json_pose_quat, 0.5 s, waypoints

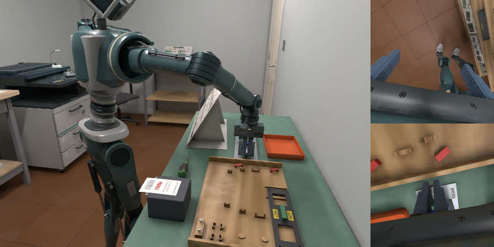R 367 -516 60, 0 0 -100, -63 78 0, 7. L 367 327 270, 0 0 -100, 0 -100 0, 110. Base. Camera -402 -1090 532, 58 73 -35, 78 -62 -1
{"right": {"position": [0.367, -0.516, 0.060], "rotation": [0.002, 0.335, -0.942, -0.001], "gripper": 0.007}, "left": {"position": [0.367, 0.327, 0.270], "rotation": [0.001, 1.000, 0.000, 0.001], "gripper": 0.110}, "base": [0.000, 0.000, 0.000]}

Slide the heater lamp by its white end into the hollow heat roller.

{"right": {"position": [0.377, -0.507, 0.060], "gripper": 0.000}, "left": {"position": [0.367, 0.328, 0.270]}}
